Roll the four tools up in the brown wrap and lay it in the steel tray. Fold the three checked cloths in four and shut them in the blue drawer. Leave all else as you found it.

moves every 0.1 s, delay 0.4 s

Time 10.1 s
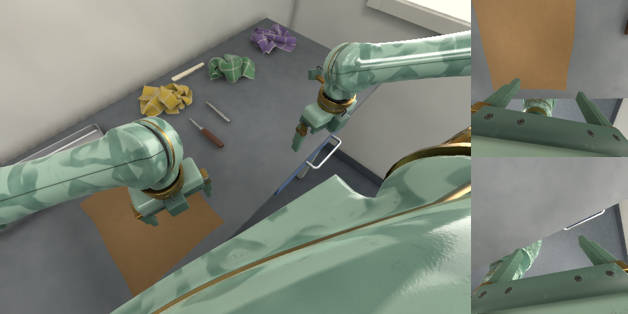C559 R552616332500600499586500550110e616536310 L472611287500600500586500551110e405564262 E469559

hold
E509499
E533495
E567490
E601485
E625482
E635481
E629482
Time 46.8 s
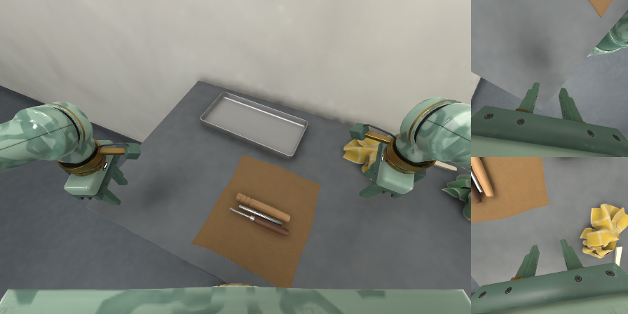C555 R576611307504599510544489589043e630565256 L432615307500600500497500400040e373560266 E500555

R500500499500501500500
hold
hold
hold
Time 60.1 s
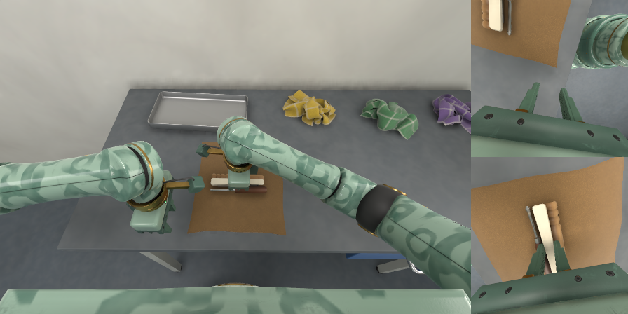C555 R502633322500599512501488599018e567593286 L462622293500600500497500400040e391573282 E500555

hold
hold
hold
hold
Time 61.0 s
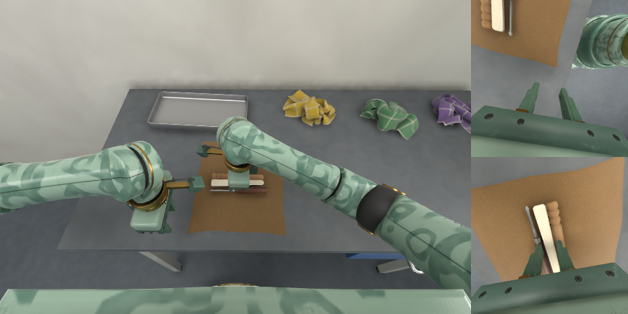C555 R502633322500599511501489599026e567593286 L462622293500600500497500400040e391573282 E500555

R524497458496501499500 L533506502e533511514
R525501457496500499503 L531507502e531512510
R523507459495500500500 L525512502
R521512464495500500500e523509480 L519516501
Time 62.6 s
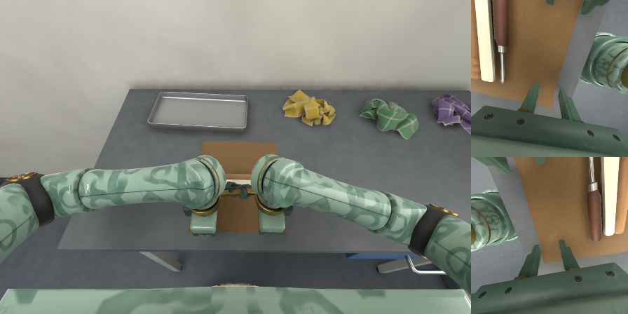C555 R518635294500600500503500600036e587595277 L485634296500600500498500400037e413585289 E500555

hold
hold
R500501500 L500500500
R500502500 L500502500
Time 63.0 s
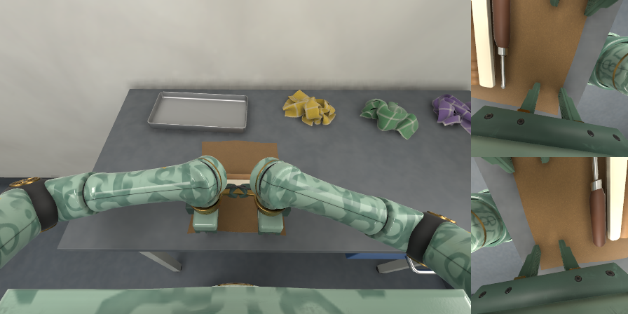C555 R518638295500600499503500600036e587597275 L485638298500600500498500400037e414587287 E500555

R500503500 L500503500
R500503500 L500503499500501500497
L500503499500501500496
L500503500500500500509
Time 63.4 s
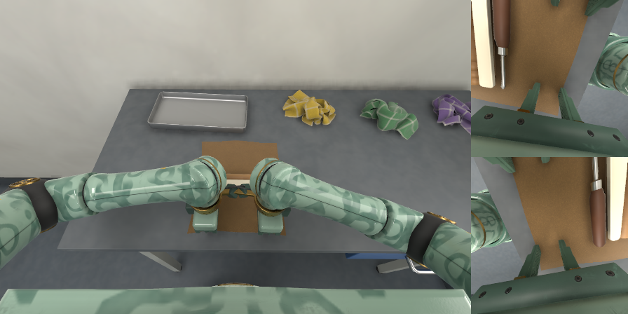C555 R518639295500600500503500600036e587597274 L485639298500600500498500400037e414587287 E500555

hold
hold
hold
hold
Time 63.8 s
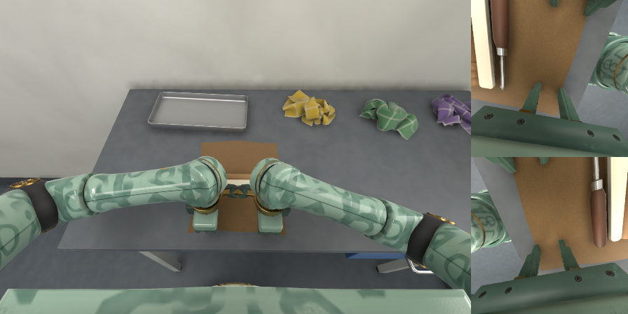C555 R518639295500600500503500600036e586598274 L485639298500600500497500400033e414587287 E500555

R500503501500500500494 L500503500500500500494
R500503502 L500503501
R500502502501500500494 L500503502500500500495
R500502503 L500503503
R500503503500501500496 L499503503500500500495
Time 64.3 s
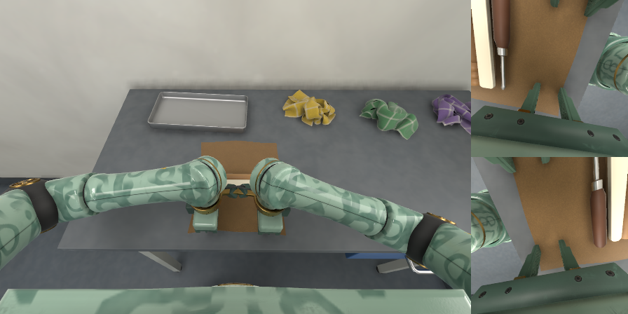C555 R518639295500600500503500600036e586598274 L485639298500600500497500400034e414587287 E500555

R500502503 L499503504
R501502503500500500494 L499503504500500500496
R501502503
R501502503501500500496 L499503503501500501494
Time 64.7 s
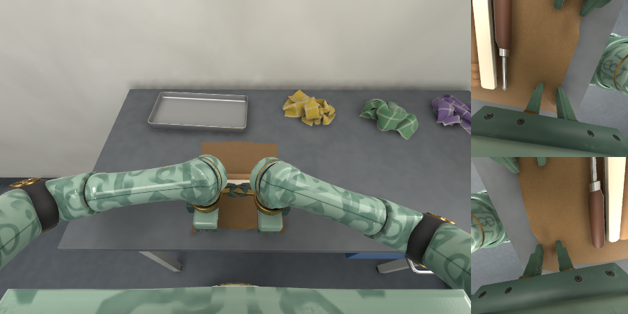C555 R518639296500600500503500600022e586598275 L485639299500600500497500400021e414587288 E500555

R500502504 L499503504
R500502504500500500496 L499503504500500500496
R501502504 L499503504
R501502503500500499497 L499503503500500500497
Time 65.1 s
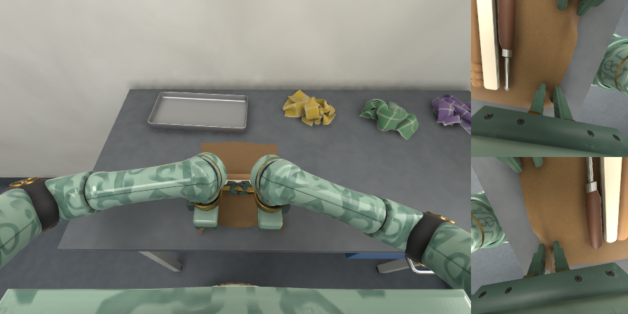C555 R518639297500600500503500600013e586597275 L485639300501600500497500400012e414587288 E500555

hold
R501502501500500499497
hold
L499503501500500501497
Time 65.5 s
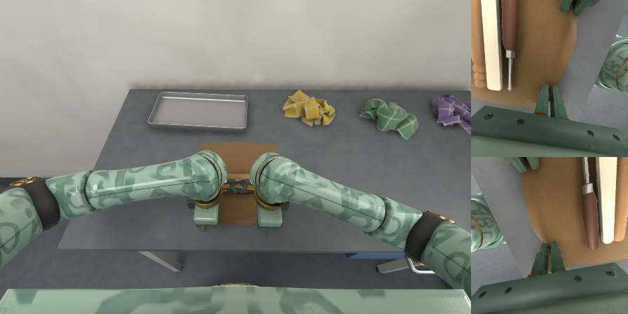C555 R518639299499600500503500600002e586597275 L485639301501600500497500400002e414587288 E500555

R501502501501500500504
hold
L498503500500500500504
hold
hold
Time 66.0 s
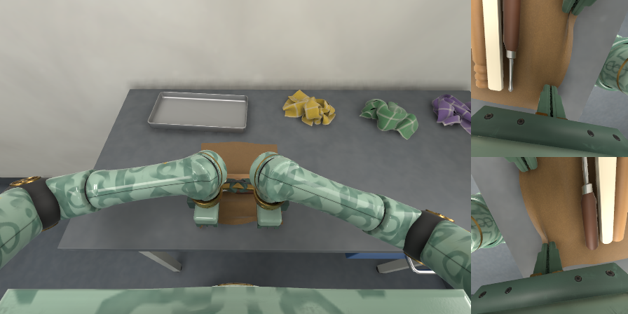C555 R518639299500600499503501600002e586597276 L485639302500600500497500400002e414587288 E500555

hold
hold
R501496501e499500501 L499497501
R501489502e500497505 L499490501
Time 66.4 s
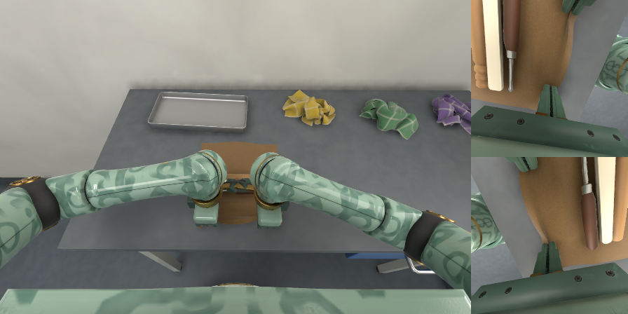C555 R518639299499600500503500600002e586597275 L485639302501600500497500400002e414587288 E500555

R500484503 L500485502
R500482504 L500482504
R500479508 L500479508
R500476514499500500500 L500477514e502486512
R500476520496500500500 L500477520497499501500e504485513
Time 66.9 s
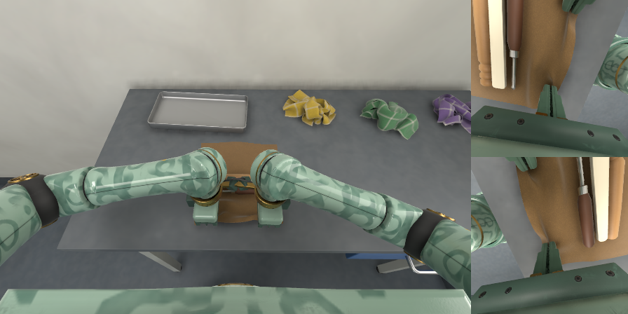C555 R518636299500600500503500600002e586597276 L485636301501600500497500400002e414586289 E500555

R500479525494500500500 L499479525494499501500
R500484529491501500500 L499484530491500501500
R500491531489501501500e488487516 L500491532489501500500
R500499532488500501500e484493512 L500499532489500500500
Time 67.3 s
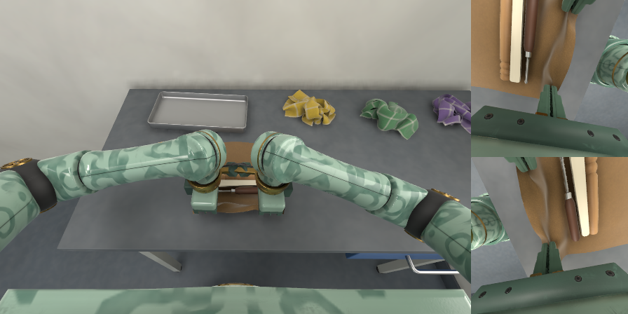C555 R518627303500600500503500600002e586591283 L485627306501600499497499400002e414580293 E500555

R500505531489500501500e480495510 L500506531489500500500
R501512530489500500500e477497509 L500513530489500501500
R501517528489500500500e473499507 L500517528489500501500
R500518524490500500500 L500518524490499501500
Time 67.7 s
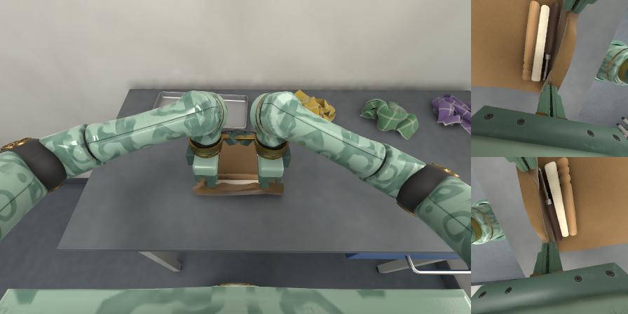C555 R518622316499599485503515599002e583583291 L485622318500599485497485401002e418574299 E500555

R500516518492500500500 L499516519492500500500
R500511509495500500500 L499510510496500500500
L500504503
R501501500
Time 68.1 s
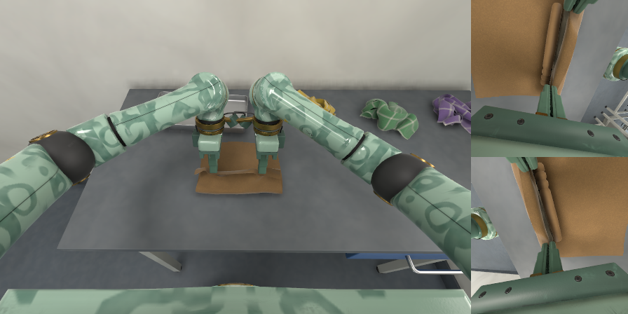C555 R518627328499595468503532595002e574582296 L485627330499595468497468405002e428573302 E500555

hold
hold
hold
L499500500
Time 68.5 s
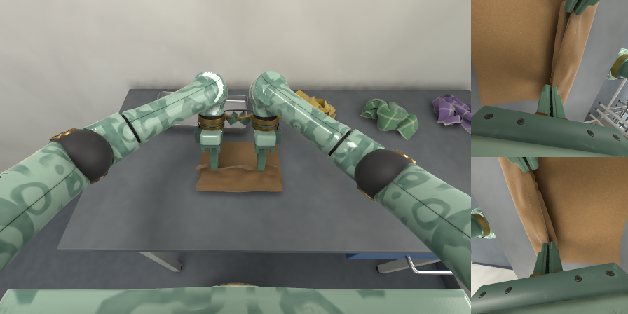C555 R518631332499593462503538593002e566581297 L485631334499593462497462407002e436573303 E500555

hold
R500500499
hold
hold
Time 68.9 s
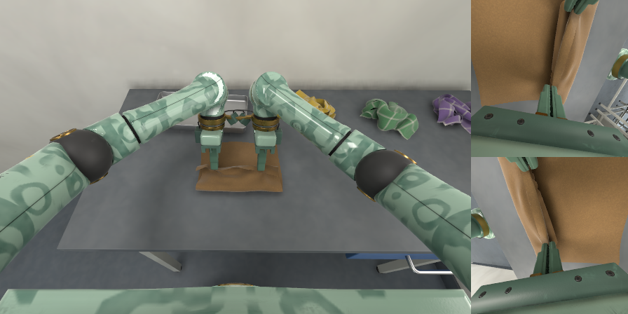C555 R518631332499593462503538593002e566581297 L485631334499593463497463407002e436573303 E500555

L500500499
R501501503 L500502502
R501504508 L500504507
R500506513 L500506511
R500508515 L500508514
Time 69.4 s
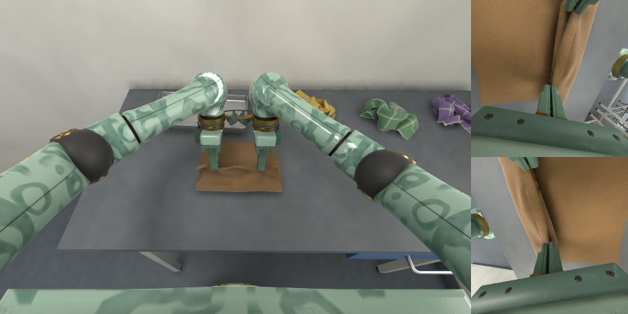C555 R518631332499593462503538593002e566581297 L485631334499593463497463407002e436573303 E500555

R500510513 L500510513
R500511508 L500510509
R500509504 L500509504
R501508499 L500507500
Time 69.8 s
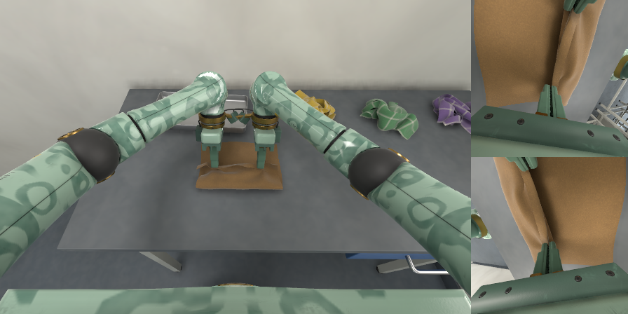C555 R518633335499592462503538592002e563580298 L485633338499593462497462408002e439573303 E500555

R501508497 L500505499
hold
hold
R500500499
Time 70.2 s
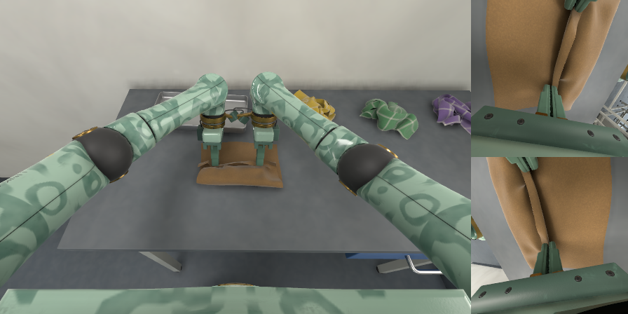C555 R518636339499592462503538592002e558579299 L485637341499593462497462407002e445572303 E500555

hold
hold
hold
hold
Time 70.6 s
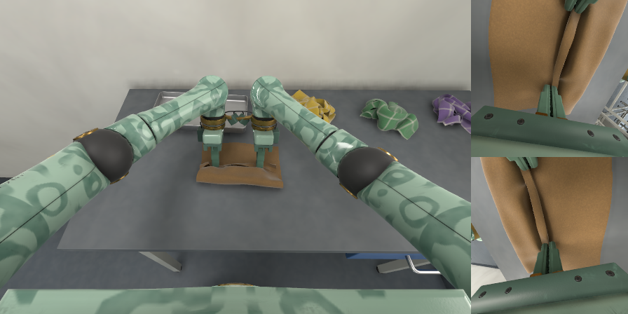C555 R519638338499593462503538593002e558580298 L485638341500593463497463407002e445573303 E500555

hold
hold
hold
hold
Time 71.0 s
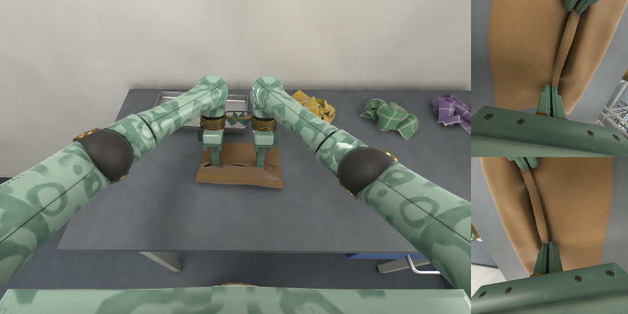C555 R519638338499593462503538593002e558580298 L485638341500593463497463407002e445573303 E500555

L500500499
R500499499 L500499499
Re503507501 Le495506501
R500499500e505511502 Le492510503
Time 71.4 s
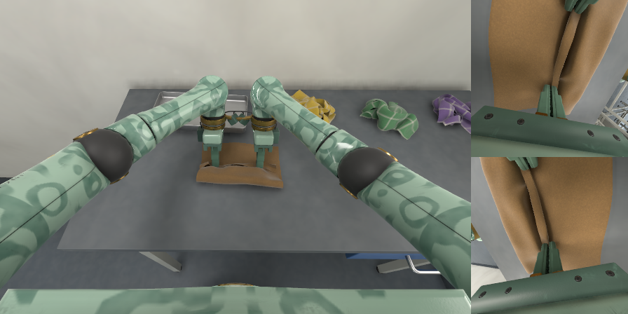C555 R519638338499593462503538593002e558580298 L485638341500593463497463407002e445573303 E500555

R500499500e507514504 Le490512505
Re509512506 L499499499e490512506
Re511513508 Le489513507
Re512513510 Le489513509
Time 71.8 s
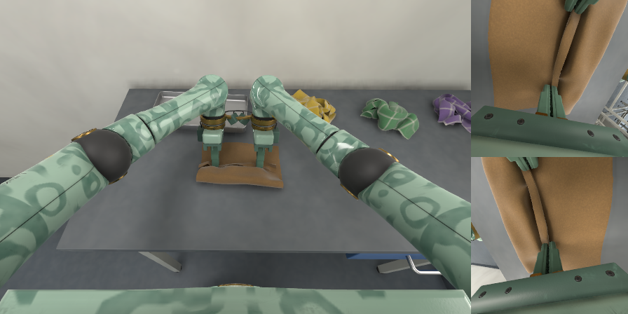C555 R518636338499593463503537593002e559579298 L485636340499593463497463407002e444572303 E500555

Re513513511 Le489513510
Re513512512 Le490513510
Re512510512 Le491512510
Re511509512 Le491510510
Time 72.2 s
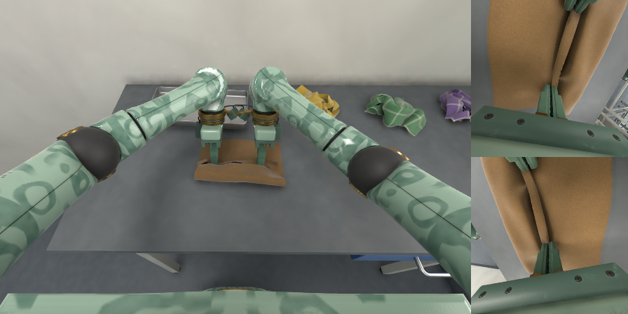C555 R518629336499593463503537593002e562578298 L485629338499593463497463407002e440571303 E500555

Re510508511 L500500499e493509509
R500500500e508507510 Le494508508
Re506505508 L500500499e495506507
R500500499e505504506 L500501499e497504505
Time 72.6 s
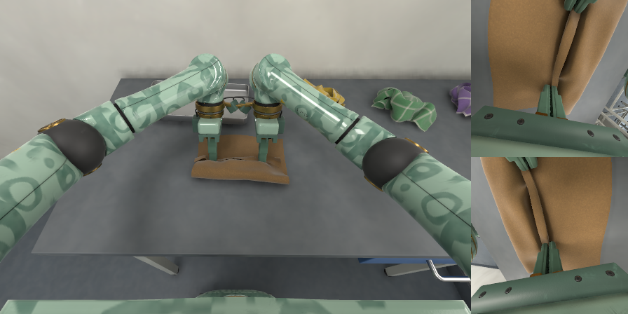C555 R518620332499593463503537593002e568574299 L485620334499593463497463407002e435567303 E500555

Re504503504 Le499503504
hold
hold
R500500500
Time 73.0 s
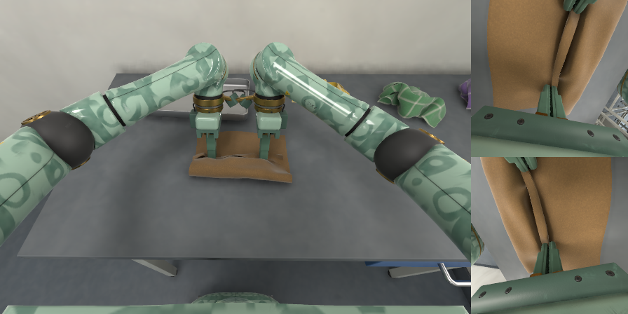C555 R518613330499593463503537593002e571570300 L485613332499593463497463407002e432564304 E500555

hold
hold
hold
hold
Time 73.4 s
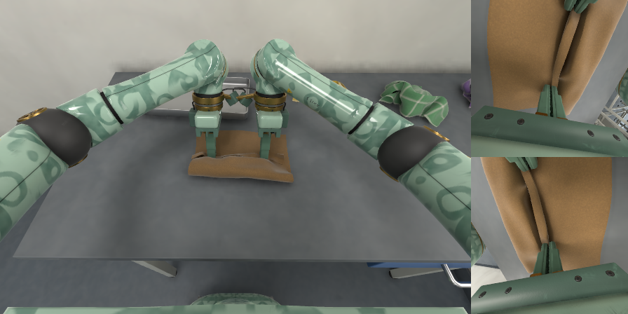C555 R518612329499593462503538593002e572570301 L485612331499593463497463407002e431563305 E500555

R500500498 L499501498
R500500496 L499501496 B502500500
R500500494 L499501493 B506500499
R500500492 L500501491 B509500499
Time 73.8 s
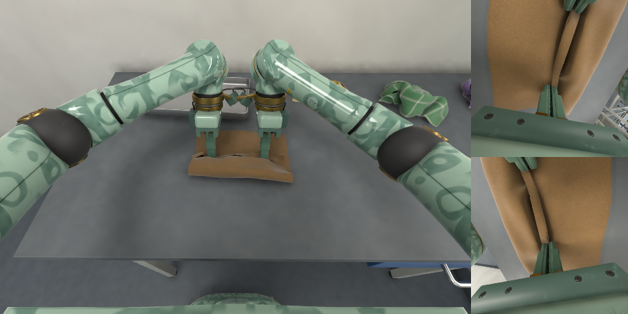C555 R518612329499593462503538593002e572570301 L485612331499593463497463407002e431563305 E500555

R500500489 L500501489 B511500499
R499500486 L499501486 B513500500
R499500485 L499501485 B514500500
R499500486 L499501484499500500500 B515500499
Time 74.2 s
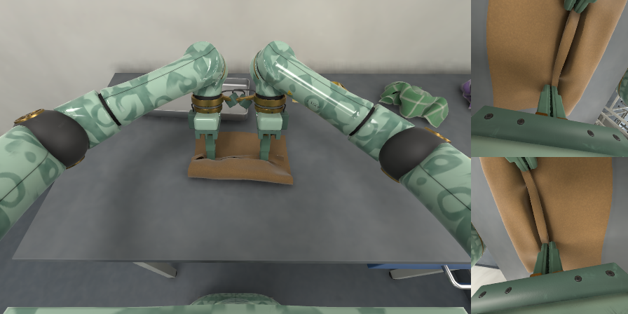C555 R518612328499593463503537593002e573570300 L485612330499593463497463407002e430564304 E500555

R500500486 L499501484 B515500499
R499500486500499500500 L499501485 B514500499
R499500488 L499501487 B512500499
R500499490 L499501490 B510500499
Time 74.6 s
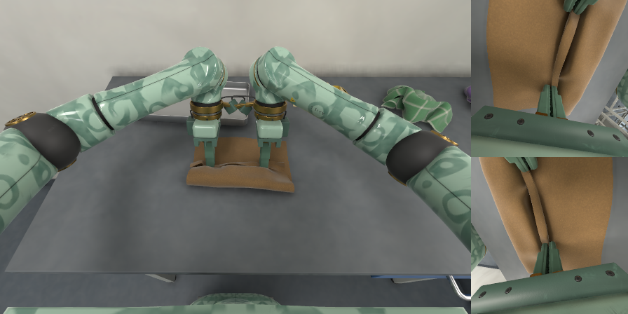C555 R518612322499593463503537593002e576571299 L485612324499593463497463407002e426564303 E500555

R500500493 L499501493 B507500500
R500500496
L499501498
hold
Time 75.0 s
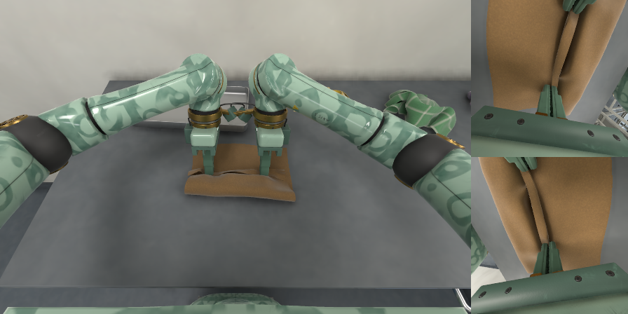C555 R518612317499593463502537593002e579572298 L485612319499593463497463407002e423565302 E500555

L500501499
hold
hold
R500498502500500500512 L500500500
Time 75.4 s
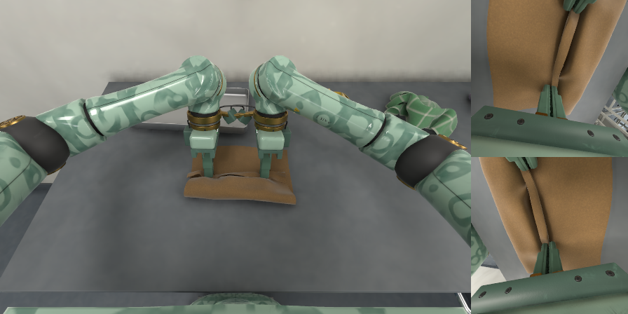C555 R518612315499593463502537593002e579572298 L484612318500593463497463407002e422565303 E500555

R500496505500500500524
R500495507e500490505
R500494508500500500504e500488506 L500500499
R500488508
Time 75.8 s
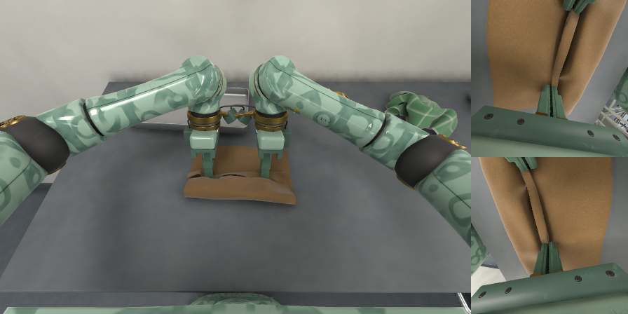C555 R518612315499593463502537593002e579572298 L484612318499593463497463407002e422565302 E500555

R499482507501500501512
R498478503506501503500
R497478497511502505512
R494485489513502506500
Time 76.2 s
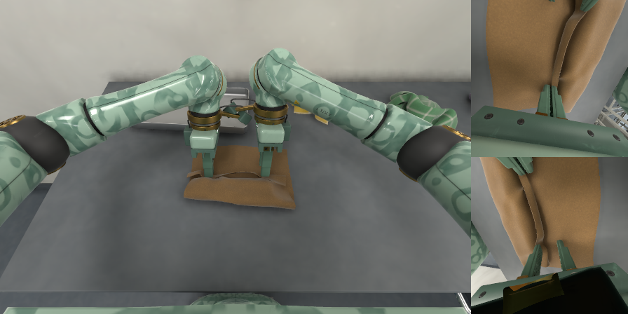C555 R518610318499593463502537593030e579569300 L484612317499593463497463407002e422565302 E500555

R490493482513502507512
R488499479513502507500
R487502479514503507512e505521487
R488503480513502506500e502522487
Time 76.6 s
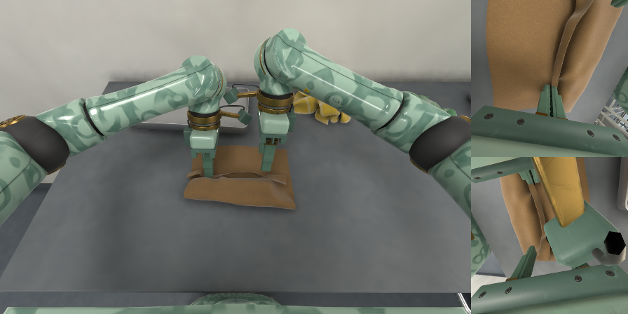C555 R517602319494596473502527596054e582564301 L484612317499593463497463407002e422565302 E500555

R489503482511502506500
R493501488507501504500
R497500495
hold
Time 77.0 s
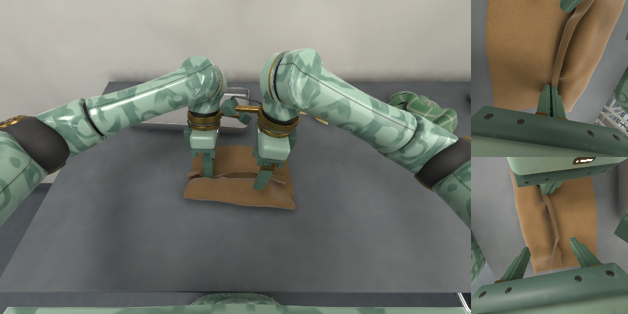C555 R512601311484598492504508600078e586571296 L484612318499593463497463407002e422565302 E500555

hold
hold
R500506494500500500504
R500513489
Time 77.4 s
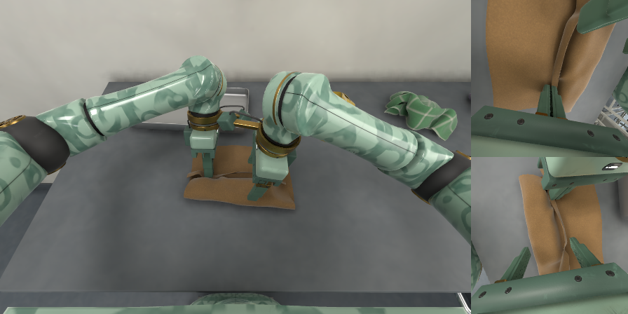C555 R509602307479598501505500600078e587576293 L484612318499593463497463407002e422565302 E500555

R500517489
R500517493500500500496
R501517497
R501516499
R500510499e498510492
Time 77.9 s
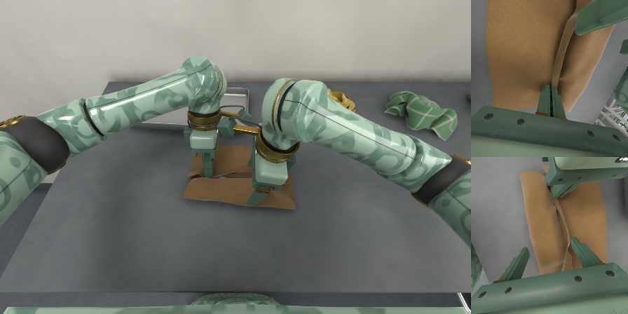C555 R509605305479598501505500600082e587578292 L484612317499593463497463407002e422565302 E500555

hold
hold
hold
hold
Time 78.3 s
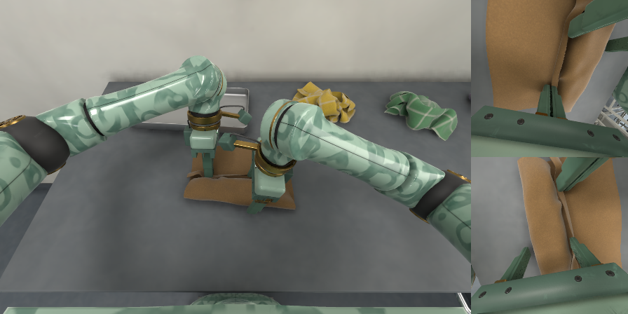C555 R509612303479598501505500600078e587583288 L484612318499593463497463407002e422565302 E500555

hold
R500499500
hold
R500499500
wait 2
R500500500500500500496
R500500501
R500499502500500500496
R500499502
